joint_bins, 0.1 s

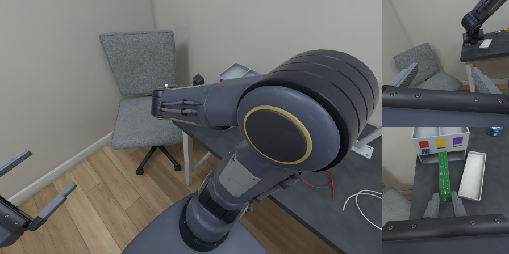R joints 78 -20 77 129 -57 66 116, 302 -378 868, 4 -76 -64, -100 -5 0, 24. L joints -14 -10 -22 133 74 64 33, 336 81 971, 33 -94 -8, -88 -28 -37, 110. Torso joints 301. Camera 26 -50 1308, 45 -41 -79, -68 -74 0

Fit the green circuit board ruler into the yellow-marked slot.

127 128 124 128 127 127 126 0 128 128 128 128 128 128 128 255 128
